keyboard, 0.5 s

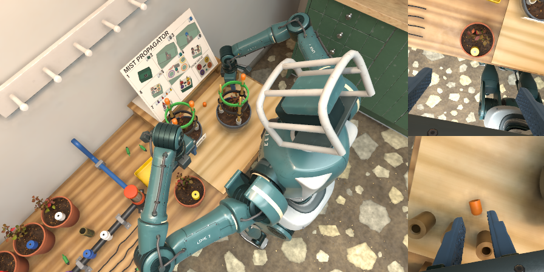R 62 1178 840, 15 99 -2, -14 0 -99, 30. L -130 835 306, 0 100 0, 64 0 77, 110. Base. Camera 1258, -6 90 43, 100 7 0

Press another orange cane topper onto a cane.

R> d6 f45 s2 e1
